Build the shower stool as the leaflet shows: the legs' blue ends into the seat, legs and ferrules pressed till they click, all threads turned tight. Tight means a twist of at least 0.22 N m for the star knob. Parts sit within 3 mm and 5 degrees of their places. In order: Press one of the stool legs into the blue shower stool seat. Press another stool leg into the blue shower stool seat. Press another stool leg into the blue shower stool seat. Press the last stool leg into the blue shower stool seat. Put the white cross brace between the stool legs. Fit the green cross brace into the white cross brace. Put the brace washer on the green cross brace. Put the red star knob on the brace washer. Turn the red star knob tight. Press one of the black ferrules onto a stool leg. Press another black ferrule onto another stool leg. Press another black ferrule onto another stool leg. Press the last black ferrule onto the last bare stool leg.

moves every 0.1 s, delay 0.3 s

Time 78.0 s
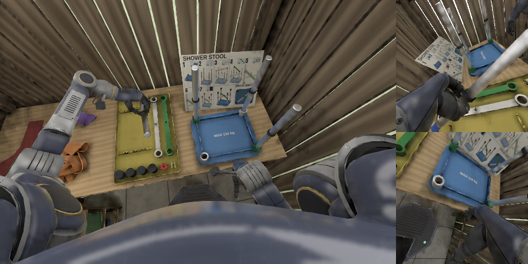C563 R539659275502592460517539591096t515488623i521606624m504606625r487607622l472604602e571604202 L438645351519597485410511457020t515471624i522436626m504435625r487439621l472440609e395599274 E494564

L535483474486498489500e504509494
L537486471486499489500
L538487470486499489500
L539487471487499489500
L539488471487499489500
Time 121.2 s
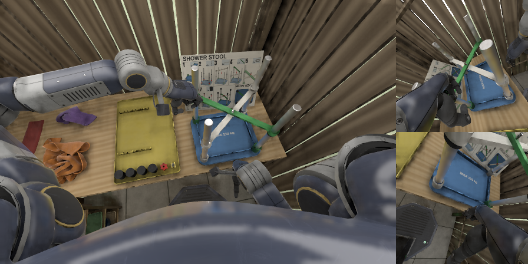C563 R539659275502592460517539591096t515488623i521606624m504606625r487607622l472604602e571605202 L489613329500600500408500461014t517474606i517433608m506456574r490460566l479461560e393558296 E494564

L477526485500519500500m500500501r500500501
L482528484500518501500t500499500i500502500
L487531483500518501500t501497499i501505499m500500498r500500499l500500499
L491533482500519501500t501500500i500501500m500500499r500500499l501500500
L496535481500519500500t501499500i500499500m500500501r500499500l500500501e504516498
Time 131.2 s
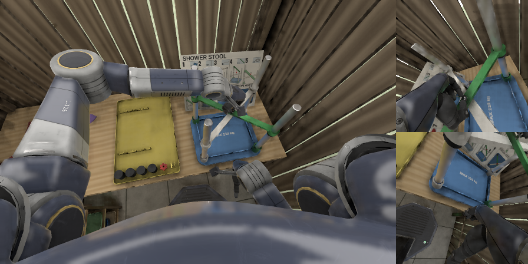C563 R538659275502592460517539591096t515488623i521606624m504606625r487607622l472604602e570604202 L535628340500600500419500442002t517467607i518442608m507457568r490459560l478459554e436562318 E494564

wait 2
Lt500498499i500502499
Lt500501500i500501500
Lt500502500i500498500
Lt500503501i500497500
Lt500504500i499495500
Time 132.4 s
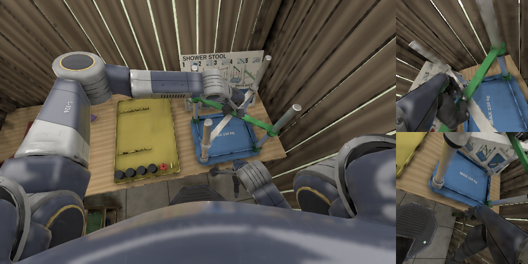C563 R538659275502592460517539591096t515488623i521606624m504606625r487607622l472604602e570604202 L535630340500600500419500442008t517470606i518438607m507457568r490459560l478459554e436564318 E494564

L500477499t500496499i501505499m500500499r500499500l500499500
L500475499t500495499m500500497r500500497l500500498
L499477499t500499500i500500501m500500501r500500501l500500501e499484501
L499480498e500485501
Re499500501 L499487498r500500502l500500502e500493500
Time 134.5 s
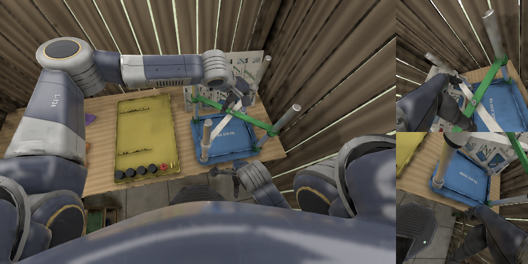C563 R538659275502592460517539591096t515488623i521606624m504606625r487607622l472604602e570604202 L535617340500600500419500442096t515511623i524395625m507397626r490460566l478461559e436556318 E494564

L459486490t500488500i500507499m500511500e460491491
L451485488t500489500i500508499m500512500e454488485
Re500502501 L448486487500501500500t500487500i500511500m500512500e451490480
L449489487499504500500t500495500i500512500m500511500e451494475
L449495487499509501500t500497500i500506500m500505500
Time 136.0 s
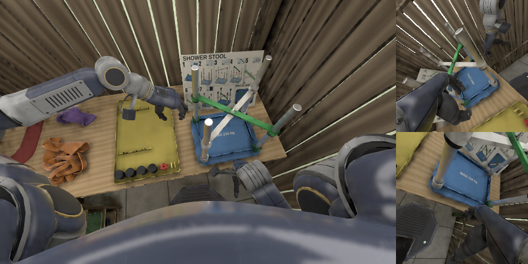C563 R539658275502592460517539591096t515488623i521606624m504606625r487607622l472604602e571604202 L476618325501600500401501488042t515482624i524424625m506425625r490460566l479461559e385563285 E494564

L484526481500519501500e499511492
L488528480500519501500e501512495
L491530479500519500500e502513496
L493530477500519500500e503511498
L494531477500519501500
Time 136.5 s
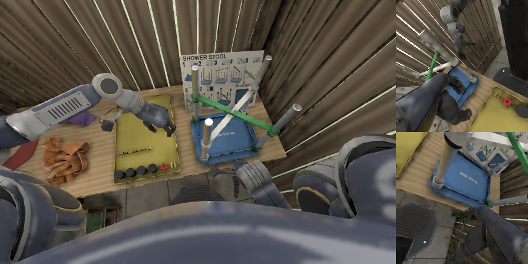C563 R539659275502592460517539591096t515488623i521606624m504606625r487607622l472604602e571604202 L465632316500600500403500524044t515483625i524423625m506424625r490460567l479461560e382573277 E494564

L495531476500519501500
L495531477500519500500
L495533477500518500500
L496536478500517500500e507511503
L496538483500513500500e508512504
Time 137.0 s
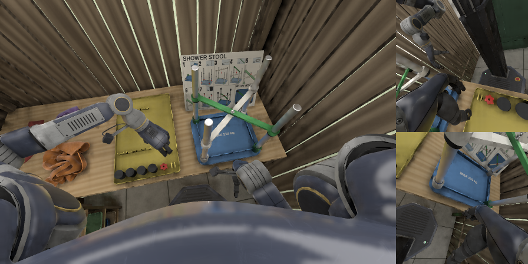C563 R539659275502592460517539591096t515488623i521606624m504606625r487607622l472604602e571604202 L461649304500600500418500557044t515483625i524423625m506424625r490460567l479461560e384580276 E494564

L498537489500508500500e509514503
L499531494500504501500
L500523497
L501513499
hold
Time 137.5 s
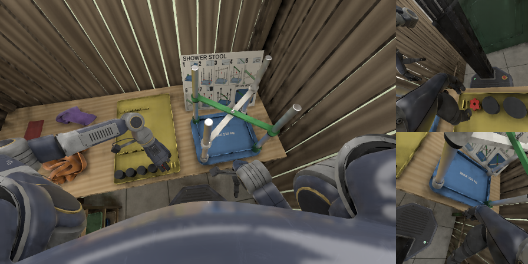C563 R539659275502592460517539591096t515488623i521606624m504606625r487607622l472604602e571605202 L458669296500600499434501575044t515483625i524423625m506424625r490460567l479461560e388587277 E494564

hold
L500499499
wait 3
L501499499
hold
hold
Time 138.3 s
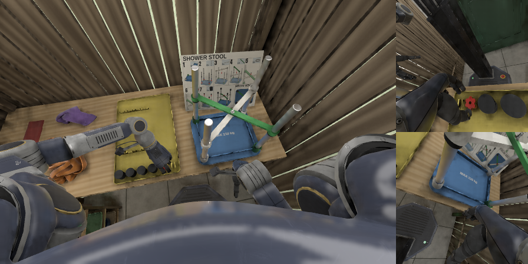C563 R539659275502592460517539591096t515488623i521606624m504606625r487607622l472604602e571604202 L458674296500600500434500575044t515483625i524423625m506424625r490460567l479461560e390590277 E494564

L501508499500504499500
L502515499500506499500
L502518499500504500500
L501517499501502500500
L500514499
L500510499
L500505499
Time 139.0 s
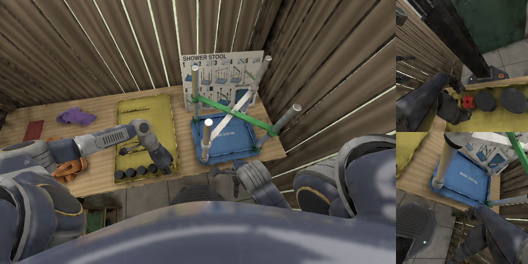C563 R539659275502592460517539591096t515488623i521606624m504606625r487607622l472604602e571604202 L459680296500600500439501579044t515483625i524423625m506424625r490460567l479461560e393593278 E494564

Lt500495500i500503501m500504501
Lt500494500i500504501m500505500
Lm500505500
L499504501501500501500t500495500i500505500m500506500
Lt500495500i500506500m500505500
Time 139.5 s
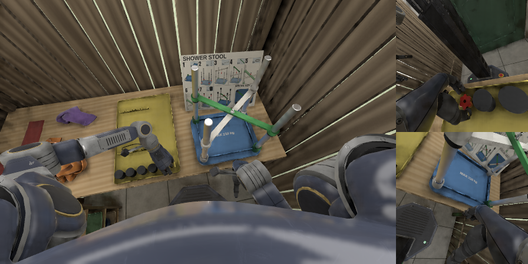C563 R538659275502592460517539591096t515488623i521606624m504606625r487607622l472604602e571604203 L459683296501600499439501579040t515481625i524425625m506426626r490460567l479461560e394595278 E494564

Lt500495500m500505500
Lt500500499i500506500m500500499
Li500507499
hold
Li499508499
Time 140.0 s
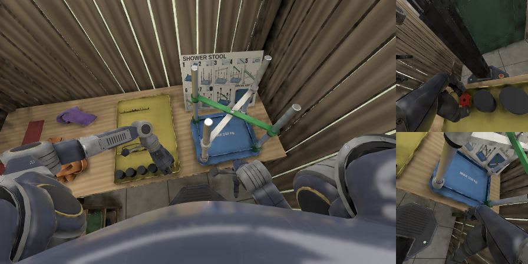C563 R538659275502592460517539591096t515488623i521606624m504606625r487607622l472604602e570604203 L459683295501600498439502579032t515476625i524427626m507431626r490460567l479461560e394596279 E494564

Lt500501500i499502500
Lt500495500m500502500r500500499l500500499
Lt501489498i499503499m500504499r500500497l500500497
Lt501485497i499506498m500506498l501500497
Lr500500497
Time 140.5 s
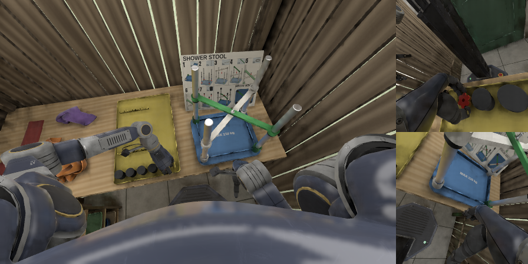C563 R539659275502592460517539591096t515488623i521606624m504606625r487607622l472604602e571604202 L459684296500600500439501579032t515478624i524432626m506431625r490460567l479461560e395596278 E494564

Li499508498m499507498r500500497l501499498
Lr500500497l500500498
Lr500500497l500500498
Lt501486497r500500497l500500498
L500499499
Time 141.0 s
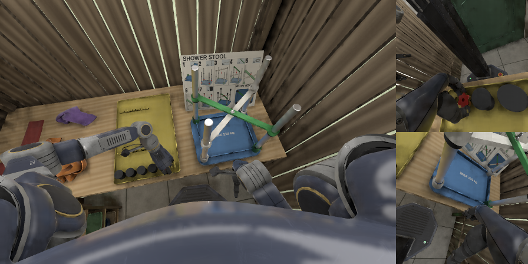C563 R539659275502592460517539591096t515488623i521606624m504606625r487607622l472604602e571604202 L459684296500600500439500579028t515475624i523432625m506432625r490460562l479460556e394596278 E494564

L500494499t500486497r500499497l500499498
L500489499e496492503
L500486499
L501486500i500507499r500499499l500499499
L501485501500498500500
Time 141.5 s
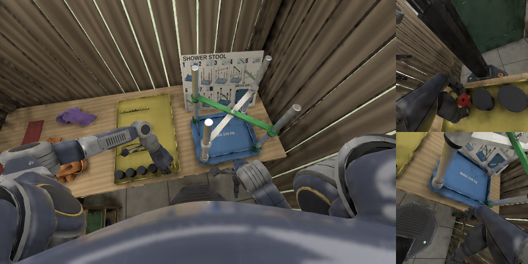C563 R539659275502592460517539591096t515488623i521606624m504606625r487607622l472604602e571604202 L459682296500600500439500579028t515475624i523432625m506432625r490459558l479460553e394595278 E494564

L501483503500496500500
L503475509500492500500r499499499l500499499
L505467515500486500500
L505462518500483500500e489485497
L505460519500482500500e490483499
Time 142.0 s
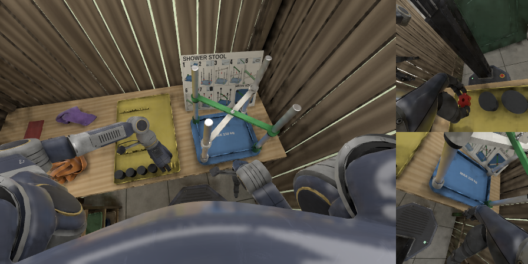C563 R539659275502592460517539591096t515488623i521606624m504606625r487607622l472604602e571604202 L459674297500600500436500576028t515475624i524432626m506432625r490458557l478459552e391591278 E494564

L506460520500482500500e491485498
L506460520500482500500e492486498
L505460519500481500500e493485499
L506460519500481500500e493484500
L508462519500482500500e495485502
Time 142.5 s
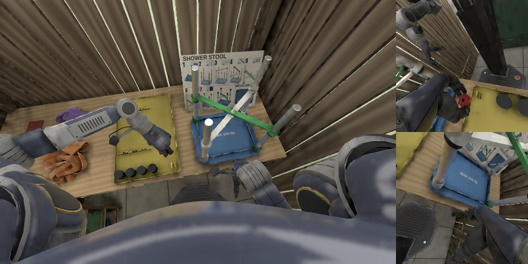C563 R539659275502592460517539591096t515488623i521606624m504606625r487607622l472604602e571604202 L462653308500600500415500552028t515475624i524432626m506432625r490458556l478458551e386583277 E494564

L511463518500482500500e497484505
L514465518500482500500e499484508
L518468517500482500500e501484511
L523471515500481500500e504482515
L528473514501481500500
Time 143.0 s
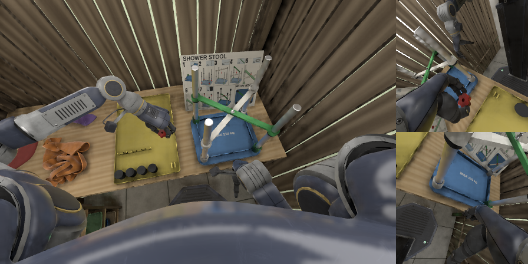C563 R539659275502592460517539591096t515488623i521606624m504606625r487607622l472604602e571604202 L466632319500600500402500519028t515475624i524432626m506432625r490458556l478458551e383575278 E494564

L532476514501482500500
L535479513500482500500
L538482512500481500500e520477529
L540483511500481499500e525474530
L542485510500481499500e528476530
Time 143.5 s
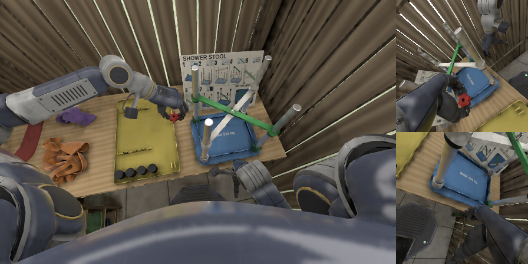C563 R539659275502592460517539591096t515488623i521606624m504606625r487607622l472604602e571604202 L481617328499600500401499485028t515475624i524432626m506432625r490458556l478458551e386565287 E494564

L542488510500481500500
L542492508500481500500
L542496508501481500500
L542500507501481500500
L542503506500481500500e548496521
